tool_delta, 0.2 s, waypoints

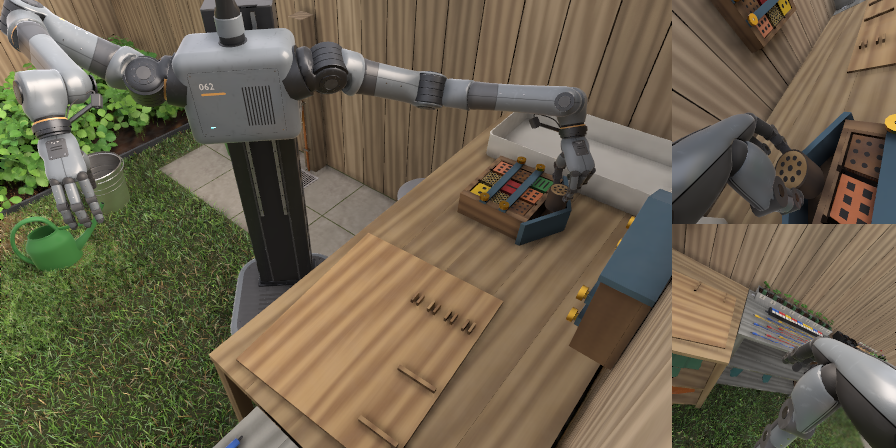R -518 592 728, 1 100 0, 37 -1 -93, 96, tips 17 -13 122, 29 106 123, 6 107 125, -18 107 121. L 554 821 975, -2 100 1, -21 -2 98, 30, tips 16 -14 124, 26 -75 125, 6 -45 63, -14 -43 56. Base. Camera 946, -4 68 73, 100 5 0

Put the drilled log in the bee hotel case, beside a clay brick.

R499499500500499501500t500500500 L500500506500500500486t502487499i499512498m500500500r500500500 B500500500
